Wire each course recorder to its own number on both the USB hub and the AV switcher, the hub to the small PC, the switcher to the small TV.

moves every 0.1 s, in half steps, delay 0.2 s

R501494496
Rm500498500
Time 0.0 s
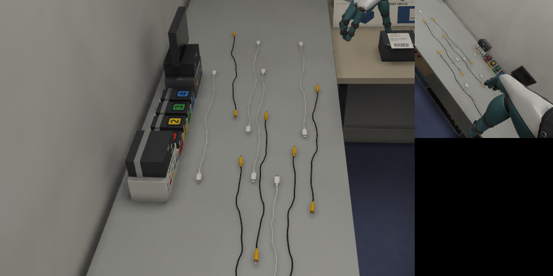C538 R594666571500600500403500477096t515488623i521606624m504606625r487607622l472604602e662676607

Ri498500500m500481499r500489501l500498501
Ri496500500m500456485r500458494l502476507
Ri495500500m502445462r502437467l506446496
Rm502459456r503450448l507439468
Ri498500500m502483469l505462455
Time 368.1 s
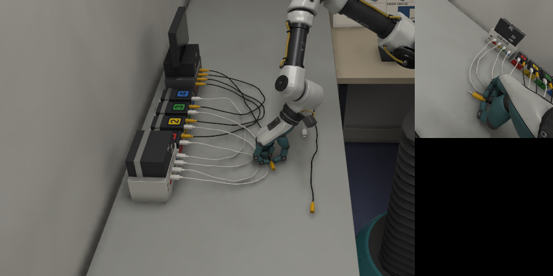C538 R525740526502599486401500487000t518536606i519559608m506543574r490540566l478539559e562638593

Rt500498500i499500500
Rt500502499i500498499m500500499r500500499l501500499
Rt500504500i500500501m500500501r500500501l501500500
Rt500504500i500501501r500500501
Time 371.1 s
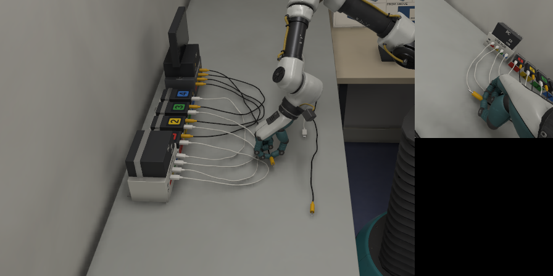C538 R524734526502599486401500487000t518540606i519554608m506544566r490542558l478541553e563638598

hold
Rt503521485i505479484m500500499
Rt503522484i505478483
hold
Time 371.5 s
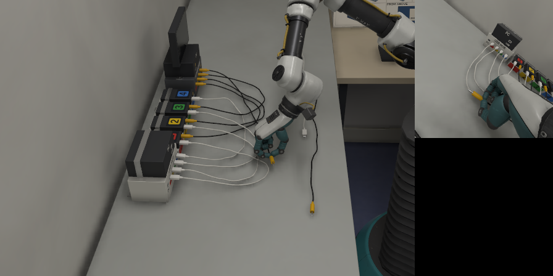C538 R524734526502599487401500487000t518540606i519554608m506544566r490542558l478541553e563638598

Rt504523483i506477482l501500499
Rt504524482i506477481
hold
Rt504525480i506476479r500500499
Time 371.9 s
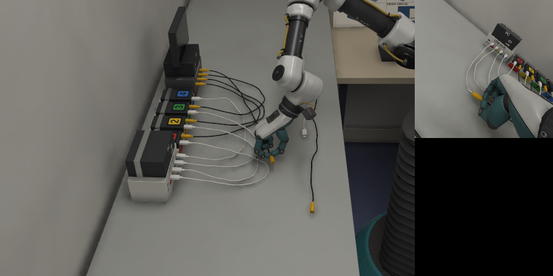C538 R524734526502599487401500487000t518540606i519554609m506544565r490542558l478541552e563638598

hold
Rt505526479i507475478m500501499
hold
hold
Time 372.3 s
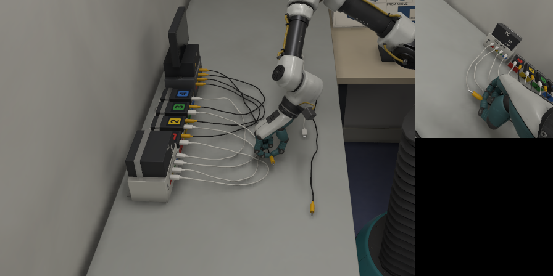C538 R524734526502599487401500487000t518540606i519554609m506544565r490542557l479541552e563638598

Rt505527477i507474476
hold
R508476507502506501500
R515452518505514504500t505528476i507473475m500500499r500501499l500500499
R527424534509524505500
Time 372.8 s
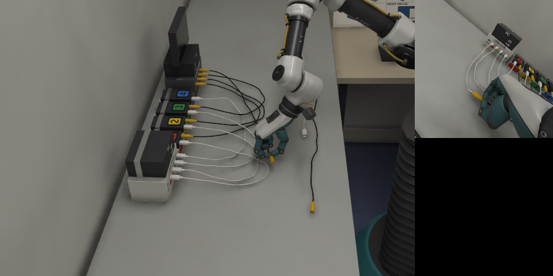C538 R524734526502599487401500487000t518541606i519554609m506545564r490542557l479541552e563638599

R535408547510534503500
R537402560511544499500t506528475i508472474r500500499
R533406567511552497500
R523416573512558495500
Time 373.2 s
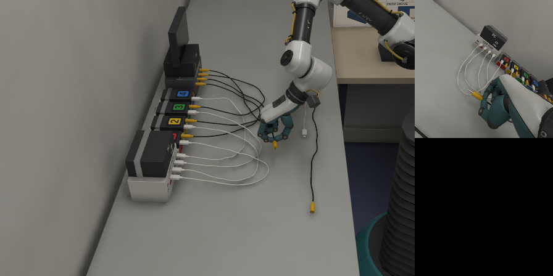C538 R529719534498600492400498505000t517541606i519555609m506545563r490543556l478541551e570633606

R514428574513562494500
R503444575514562490500
R493458575516564490500
R480476575518562491500
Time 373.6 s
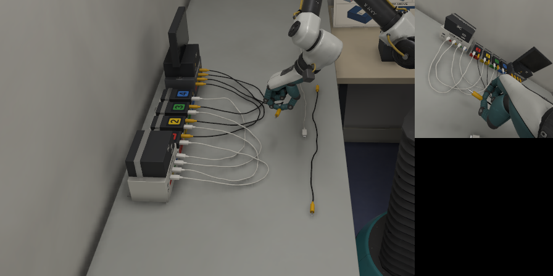C538 R533704548500600500410500544000t518541606i519555609m506545563r490543556l478541551e575629610

R469488578519562493500
R455504580518562495500
R444518583516564497500
R433534584511562499500
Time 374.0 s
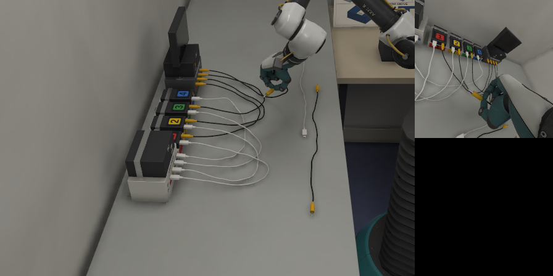C538 R528700564507599509436498576000t518541606i519555609m506545563r490543556l478541551e571635611

R427544582506558502500
R424550579502550507500
R424554574501546511500
R423558570498540512500
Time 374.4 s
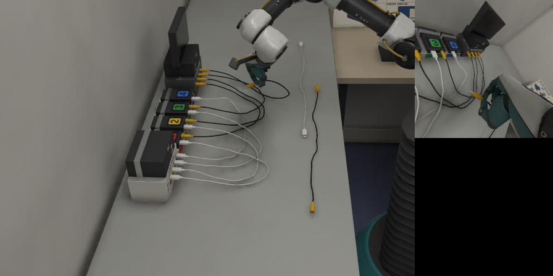C538 R515707580512599510471494596000t518541606i519555609m506545563r490543556l478541551e563647613

R420560567496538513500
R422560561493532515500
R422560559493528517500
R430552547494520517500
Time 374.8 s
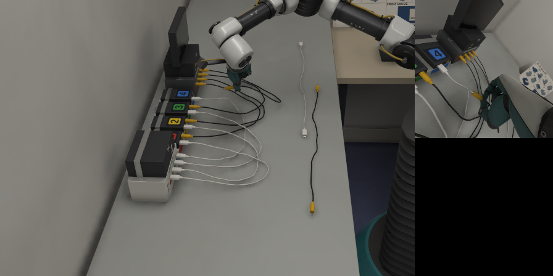C538 R497721594506600504501496600000t518541606i519555609m506545563r490543556l478541551e558655610

R442538536495514515500
R464520520496506511500
hold
hold
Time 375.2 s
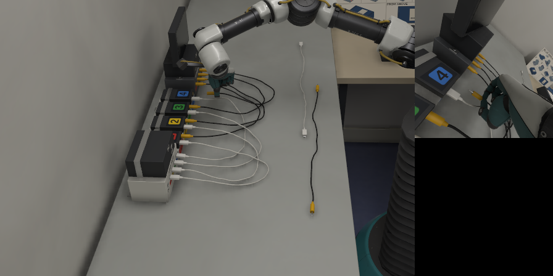C538 R485730602498600500512500599000t518541606i519555609m506545563r490543556l478541551e555659604

hold
hold
hold
hold
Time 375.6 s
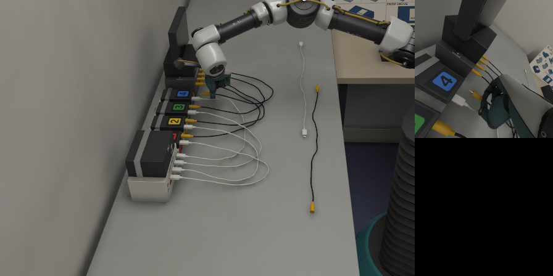C538 R484730602497600500512500599000t518541606i519555609m506545563r490543556l478541551e555659604

R504496501
hold
R500496500
R493494502499496502500
R488492505501492503500
R487492506
R490494505500496500500
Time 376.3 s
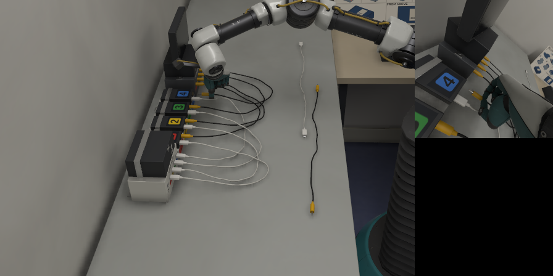C538 R482730602496600500509500600000t518541606i519555609m506545563r490543556l478541551e555659603

R495494503
R497496501
R498496499
R497496501
